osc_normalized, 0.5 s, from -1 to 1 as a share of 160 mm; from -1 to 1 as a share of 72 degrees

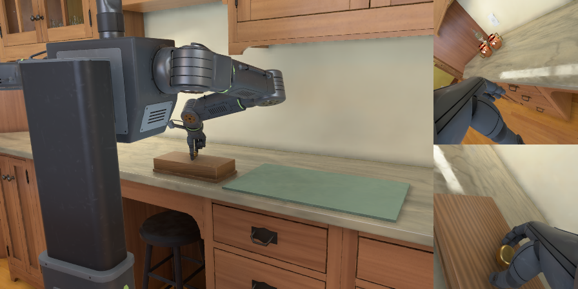R 472 30 70, -4 2 -100, 93 36 -3, 49, tips 12 11 104, 20 72 105, 5 72 104, -8 34 54, -18 32 50. L 268 541 200, 0 0 -100, -71 -70 0, 81, tips 13 10 103, 18 -89 104, 3 -90 105, -11 -90 102, -24 -88 86. Base. Camera -660 -617 403, 88 42 -22, 43 -90 -3

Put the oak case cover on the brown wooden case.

[-0.095, -0.122, 0.448, -0.015, -0.025, 0.000, -0.10, 0.000, 0.000, 0.000, 0.000, 0.000, 0.000, 0.000, -0.039, -0.004, 0.000, -0.007, 0.003, 0.000, 0.000, 0.000, 0.000, 0.000, 0.000, 0.000, 0.000, 0.000, -1.00, 0.000, 0.000, 0.000, 0.000, 0.000, 0.000, 0.000, 0.000, 0.000, 0.000, 0.000, 0.000, 0.000, 0.000, 0.000, 0.000, 0.000, 0.000]
